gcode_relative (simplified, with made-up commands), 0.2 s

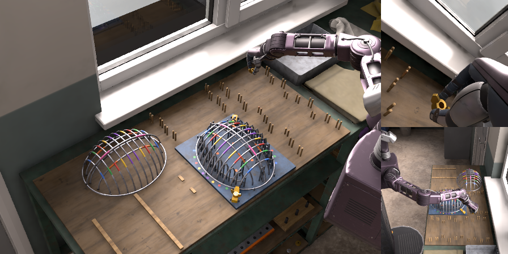R 596 -402 158, 1 -1 -100, 91 -42 1, 5, tips 13 27 105, 13 52 106, 5 37 56, -9 35 50, -18 34 46. Base. Camera 17 818 1269, 39 -56 -73, -81 -59 3

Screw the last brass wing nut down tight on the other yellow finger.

G91 G1 X-9.9 Y55.1 Z-1.6 A-0.2 B-0.4 C-8.0 S0.0
M100 (thumb) 0.0 2.7 -0.8
M100 (index) 0.3 -3.3 -1.2
M100 (middle) 0.1 0.5 -1.3
M100 (ring) 0.4 0.5 -1.0
M100 (little) 0.7 0.0 -1.1
